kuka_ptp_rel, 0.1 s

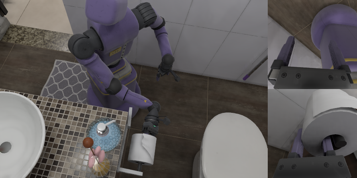R joints 46 -9 -36 51 -79 -79 53, 528 -120 275, 70 -71 -1, -50 -50 71, 31. L joints -11 39 -10 117 30 -83 24, 225 235 104, 0 0 -100, 0 -100 0, 68. Torso joints 163. Camera 632 -315 1228, -34 28 -90, 57 82 4

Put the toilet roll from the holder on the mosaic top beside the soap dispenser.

R: PTP_REL {A1 -0.18, A2 0.14, A3 0.06, A4 1.05, A5 0.09, A6 -0.09, A7 -0.81}
R: GRIP(22.9)
L: PTP_REL {A1 -0.09, A2 0.02, A3 0.04, A4 0.06, A5 -0.01, A6 0.04, A7 0.02}
